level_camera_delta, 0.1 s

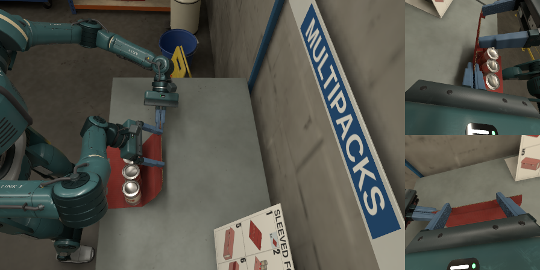R -59 857 458, 81 58 9, 11 1 -99, 104. L -65 898 556, -2 56 -83, -98 -18 -10, 1. Base. Camera 1878, 8 86 51, 100 -9 0

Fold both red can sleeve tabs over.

R499507500501500484500 L501498501500500500499
